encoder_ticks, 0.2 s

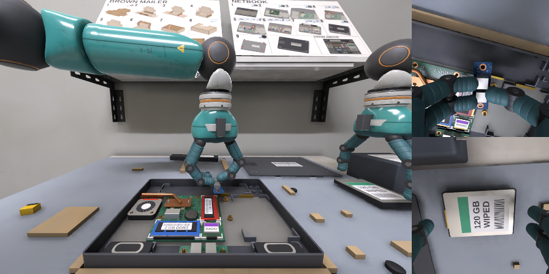R joints 105 93 -86 109 99 -76 -141, 472 -362 853, 0 0 -100, -100 0 0, 114, tips 0 -66 145, 12 65 147, -12 65 147. L joints 112 37 -77 99 -90 87 8, 456 -18 846, 1 0 -100, 20 -98 0, 7, tips 0 14 130, 12 -10 130, -12 -10 130. Torso joints 393. Base. Head 0 8. Camera 189 0 979, 99 0 -14, 0 -100 0
3237,3109,1073,3288,3169,1183,438,114,0,-66,145,12,65,147,-12,65,147,3318,2466,1169,3172,1023,3034,2137,7,0,14,130,12,-10,130,-12,-10,130,393,0,0,2048,2047,2138

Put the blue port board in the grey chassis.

3238,3108,1073,3288,3169,1183,439,114,0,-66,145,12,65,147,-12,65,147,3316,2432,1163,3203,1013,3029,2083,0,0,11,128,12,-9,130,-12,-8,129,393,0,0,2048,2047,2138
